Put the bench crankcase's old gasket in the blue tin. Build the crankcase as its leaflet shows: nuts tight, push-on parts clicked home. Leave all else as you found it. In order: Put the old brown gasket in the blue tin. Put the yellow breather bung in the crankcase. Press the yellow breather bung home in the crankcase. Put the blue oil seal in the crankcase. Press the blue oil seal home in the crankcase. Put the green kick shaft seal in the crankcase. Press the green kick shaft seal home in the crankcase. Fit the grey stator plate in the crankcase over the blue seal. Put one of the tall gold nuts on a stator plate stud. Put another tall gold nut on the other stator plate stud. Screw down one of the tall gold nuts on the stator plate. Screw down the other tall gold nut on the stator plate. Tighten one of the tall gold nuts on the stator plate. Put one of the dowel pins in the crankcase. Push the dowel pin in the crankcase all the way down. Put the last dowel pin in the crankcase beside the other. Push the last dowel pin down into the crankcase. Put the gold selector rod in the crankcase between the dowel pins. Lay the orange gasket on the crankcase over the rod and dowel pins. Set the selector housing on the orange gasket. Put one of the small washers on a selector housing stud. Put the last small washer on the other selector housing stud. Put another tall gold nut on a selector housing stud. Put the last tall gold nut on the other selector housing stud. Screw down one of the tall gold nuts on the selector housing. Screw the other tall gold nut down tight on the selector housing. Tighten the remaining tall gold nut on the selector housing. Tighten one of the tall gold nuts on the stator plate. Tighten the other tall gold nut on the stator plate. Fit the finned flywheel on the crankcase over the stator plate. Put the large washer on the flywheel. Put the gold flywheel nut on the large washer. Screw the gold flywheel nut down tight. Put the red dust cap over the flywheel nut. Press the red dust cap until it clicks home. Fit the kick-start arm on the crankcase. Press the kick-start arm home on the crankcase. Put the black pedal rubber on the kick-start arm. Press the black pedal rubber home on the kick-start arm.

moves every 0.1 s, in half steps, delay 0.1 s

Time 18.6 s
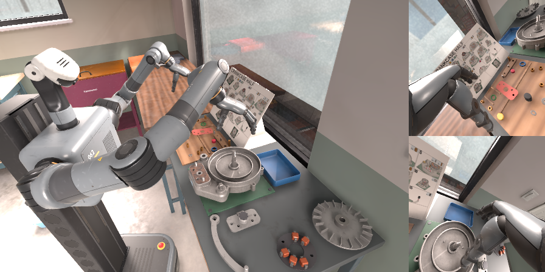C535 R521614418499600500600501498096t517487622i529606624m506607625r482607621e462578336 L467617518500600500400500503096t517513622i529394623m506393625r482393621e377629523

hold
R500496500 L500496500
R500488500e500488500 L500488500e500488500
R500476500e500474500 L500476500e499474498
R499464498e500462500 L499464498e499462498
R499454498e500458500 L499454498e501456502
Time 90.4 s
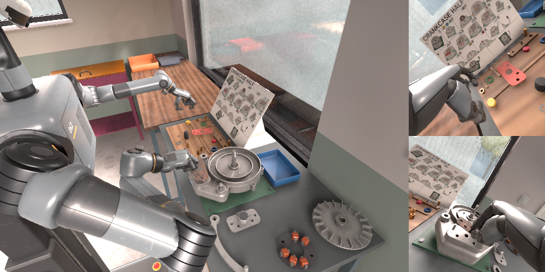C535 R478642400537588529587456523000t517541623i524553625m506553624r486543557e487601305 L464651525499600500403499477022t517480608i526427609m506456575r487460567e363600477

R500498500496500500500
L499500498
R500498500497500499500
R498496501496500498500
R498496501496500498500
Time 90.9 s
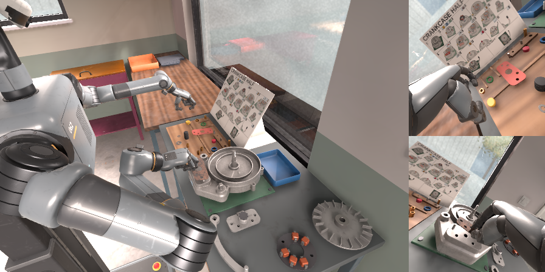C535 R477642400537589526587456525000t517541623i524553625m506553624r486543557e488601306 L464651525499600500403499477022t517480608i526427609m506456575r487460567e363600477

R500498500
R500498500497500499500
R500496500496500498500
R500496500496500498500
R501498502497500499500
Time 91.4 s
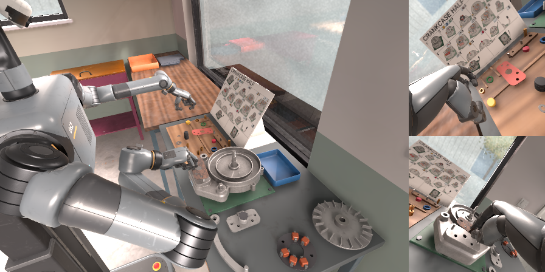C535 R477641400539589523586456526000t517541623i524553625m506553624r486543557e488600308 L464651525499600499403499477022t517480608i526427609m506456575r487460567e363600477

R499498503497500499500
R498496501494500499500t503518493i499485494m500491495
hold
R500498500497500499500
R500498500497500499500
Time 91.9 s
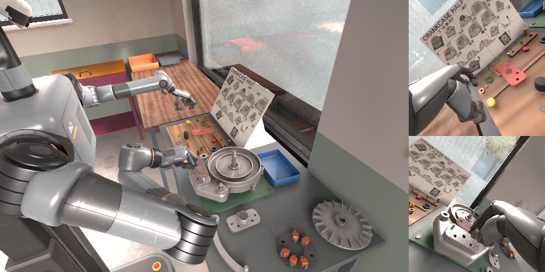C535 R477640400540590520585456528000t517540623i524552625m506552624r486543557e488600309 L464651525499600499403499477022t517480608i526427609m506456575r487460567e363600477

R500496500496500498500
R500496500496500498500
R498498501497500499500
R498498501497500499500
R500498500497500499500
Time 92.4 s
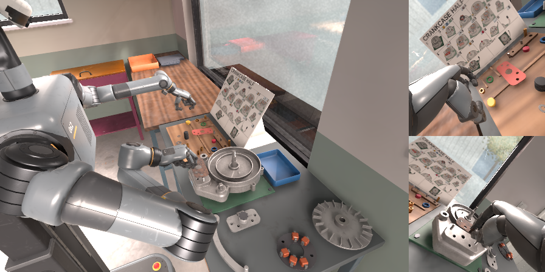C535 R477640400541590517585456529000t517540623i524552625m506552624r486543557e488600310 L464651525499600499403499477022t517480608i526427609m506456575r487460567e363600477

R500498500496500498500
R500498500494500499500
R500498500
R500496500497500499500
hold
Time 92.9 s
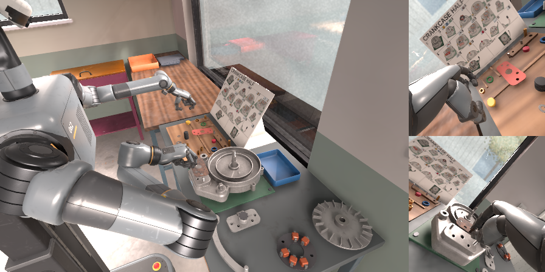C535 R477639400542590514584456531000t517540623i524552625m506552624r486543557e488600312 L464651525499600499403499477022t517480608i526427609m506456575r487460567e363600477

Rt503520492m500492496
hold
hold
R511496503e506488499
R525490506499496503500e511478491
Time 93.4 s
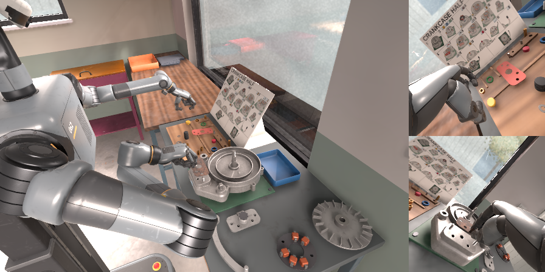C535 R478639400542590514584456531000t517540623i524552625m506553624r486543557e489599312 L464651525499600499403499477022t517480608i526427609m506456575r487460567e363600477

R541484510499494506500e515470479
R555478513497492507500e517464473
R572470517495490508500e518454468
R583466520496486509500e517448466
R591466522497486511500e515444467
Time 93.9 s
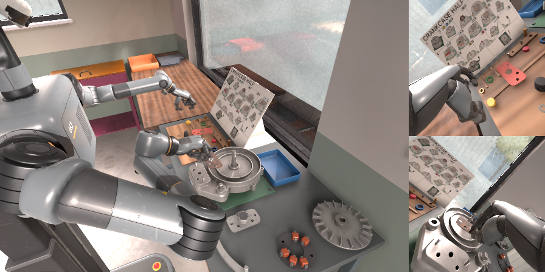C535 R495632405534593514584463540000t517540623i524552625m506553624r486543557e493588305 L464651525499600500403499477022t517480608i526427609m506456575r487460567e363600477

R595470524496486512500e512448474
R597478525495484510500e508458483
R599490524495484510500e507464493
R599506524495484510500e507474503
R597520525494484509500e507482515
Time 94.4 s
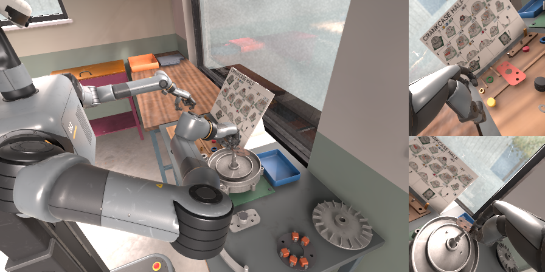C535 R521628412522597513580474554000t517540623i524552625m506553624r486543557e496577301 L464651525499600500403499477022t517480608i526427609m506456575r487460567e363600477

R593534525494486509500e506494529
R589542523494486509500e505500535
R588548521494486509500e503502540
R588550521494486506500e503504550
R581548521494488506500
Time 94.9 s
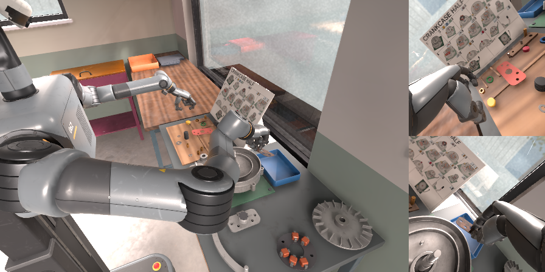C535 R545640419513599509574484566000t517540623i524552625m506553624r486543557e497576312 L464651525499600500403499477022t517480608i526427609m506456575r487460567e363600477

R574544521493490507500
R562538516494490506500
R545532512498492504500
R528528507498496501500
R513524502
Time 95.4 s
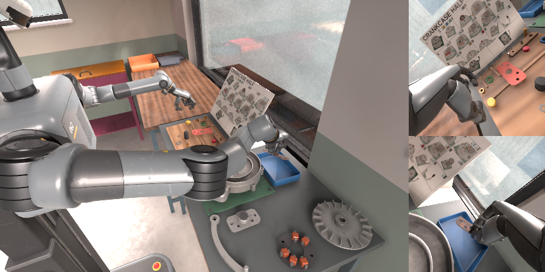C535 R560649423507600506569491572000t517540623i524552625m506553624r486543557e496578328 L464651525499600500403499477022t517480608i526427609m506456575r487460567e363600477

R503518498
R500512500
R500506500
hold
hold
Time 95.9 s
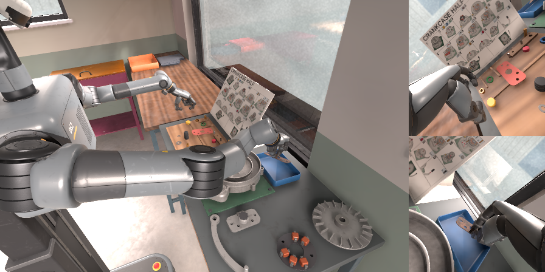C535 R561652423507600506569491572000t517540623i524552625m506553624r486543557e495580329 L464651525499600499403499477022t517480608i526427609m506456575r487460567e363600477

R500504500498502504500
R501508502494506506500
R500510504494508509500
R502514503492510510500
R501528502493508507500
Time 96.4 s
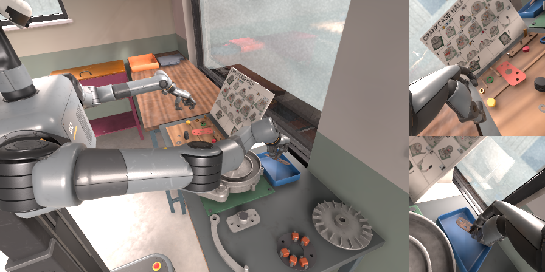C535 R561655423501600501573499568000t517540623i524552625m506553624r486543557e493580335 L464651525499600500403499477022t517480608i526427609m506456575r487460567e363600477

R500540500496504505500
R500540500498502501500
R500528500
R499520498
R500512500
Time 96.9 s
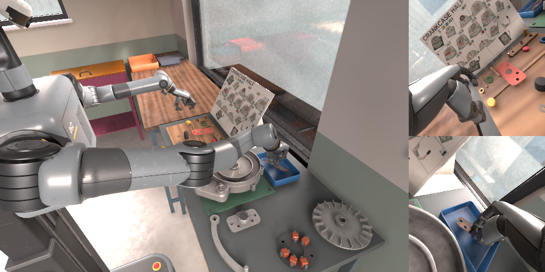C535 R561663423499600499575501566000t517540623i524552625m506553624r486543557e490585341 L464651525499600499403499477022t517480608i526427609m506456575r487460567e363600477

hold
R500502500
hold
hold
Rt503515494i499489495m500494497
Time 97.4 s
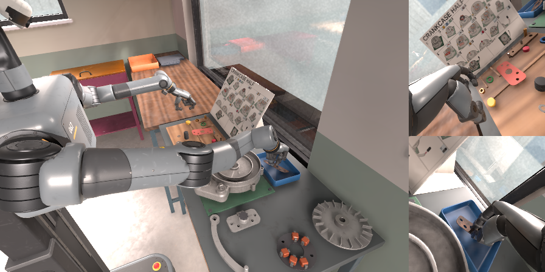C535 R561664423500600499575501566000t517540623i524552625m506553624r486543557e489586341 L464651525499600499403499477022t517480608i526427609m506456575r487460567e363600477

Rt501505498i500496498m500498499
Rt500499500i500501500m500501500
Rt500499500i500501500
Rt500498500i500502500m500502500
Rt500498500i500502500m500502500
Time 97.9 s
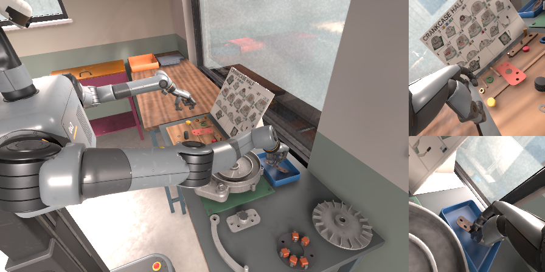C535 R561664423500600499575501566000t517538623i524554625m506554624r486543557e489586341 L464651525499600499403499477022t517480608i526427609m506456575r487460567e363600477

Rt500494500i501507500m500506500r500499501
Rt500492500i501509500m500508500r500499505
Rt500495500i501507500r500497507
Rr500498507
Rr500499505
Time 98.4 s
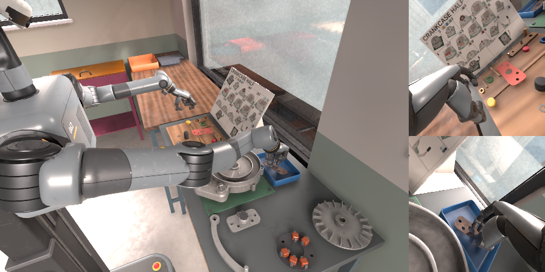C535 R561664423500600499575501566015t517531623i525563625m506563624r487540563e489586341 L464651525499600499403499477022t517480608i526427609m506456575r487460567e363600477

Rr500500503
Rr500500502
Rt500499500
R500496500
R500486500e507484496
R500474500
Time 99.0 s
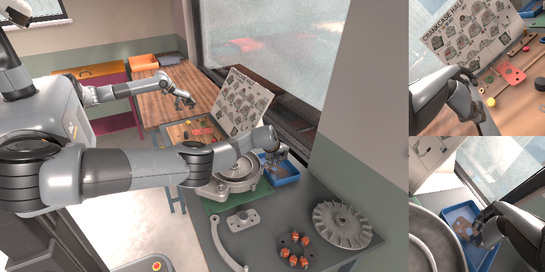C535 R561663423500600499575501566016t516530623i525563625m506563624r487540566e490584341 L464651525499600499403499477022t517480608i526427609m506456575r487460567e363600477

R500460500
R499454498
R500456500
R499468498
R500480500
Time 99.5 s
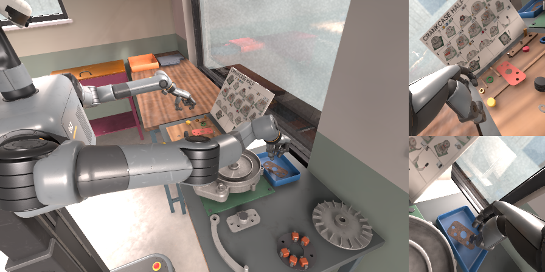C535 R561652423500600499575501566016t516530623i525563625m506563624r487540566e493578336 L464651525499600499403499477022t517480608i526427609m506456575r487460567e363600477

hold
hold
hold
R499492491t500494500i501506499m500506500 L500512500
R497484480500496500500t500488500i501512499m500512500 L501524502
R498486462500492500500t500484500i502516500m500517500 L501540502
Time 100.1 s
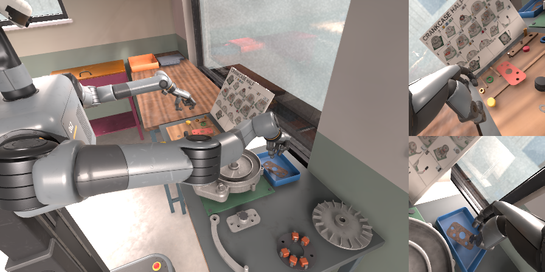C535 R561650422500600499574501567021t516528623i525566624m506566624r487540566e495576333 L464653525499600499403499477022t517480608i526427609m506456575r487460567e364601477

R498496440501488502500t500482500i502518500m500518500 L500550504
R499500418501482502500t500481500i502518500m500518500e514478416 L502550503501500502500
R497498403500480500500t500481500i502518500m500518500 L501546502
R496498397498478501500t501482500i502517500m500518500 L501536502
R493500394499478503500t501484498i501513500m500517500 L500526500
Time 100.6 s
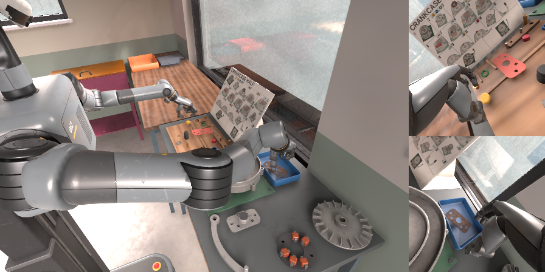C535 R561649402500600499564501577076t516500624i528594625m506593625r487540566e498571309 L464666526498600499403498477022t517480608i526427609m506456575r487460567e367605475

R495498393499478503500m500511500 L498514501
R495498393499478503500i500505499 L498510501
R496498394501476502500
R496500394498476501500e479488435
R496498394498478501500e478490441
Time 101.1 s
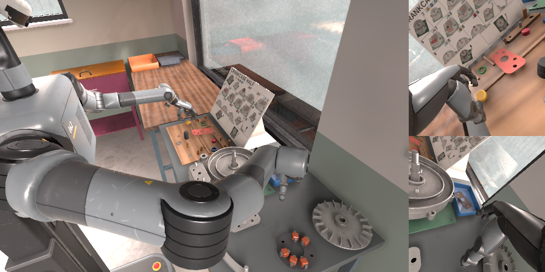C535 R560649373500600499546501589096t517488622i529606624m506607625r487540566e493567288 L464669526498600500403498477022t517480608i526427609m506456575r487460567e368606474

R494498395499478503500e472494442
R495498400499478503500e475502452
R496500406501480502500e479500461
R496502418499484503500e481500469
R499500437498486501500e484502477
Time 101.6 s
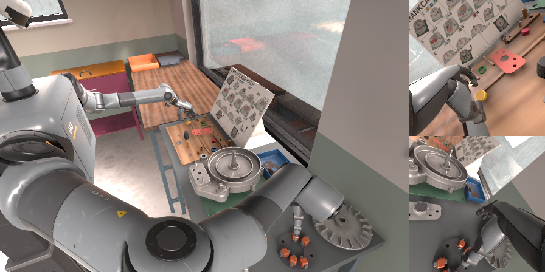C535 R559648345500600499527501596096t517487622i529606623m506607625r487540566e487566275 L464669526498600500403498477022t517480608i526427609m506456575r487460567e368606474

R498512462
R499516479500496500500
R501516490
R501512497
hold
